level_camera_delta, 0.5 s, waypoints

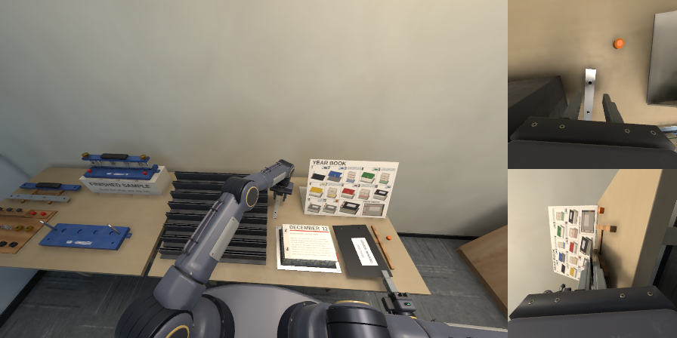R 514 767 182, 7 10 99, 15 98 -11, 4. L 137 755 543, 0 100 0, 96 0 -27, 39. Base. Camera 1594, 0 70 71, 100 0 0

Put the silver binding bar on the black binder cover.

R500475500502500500496 L500499500 B500500500
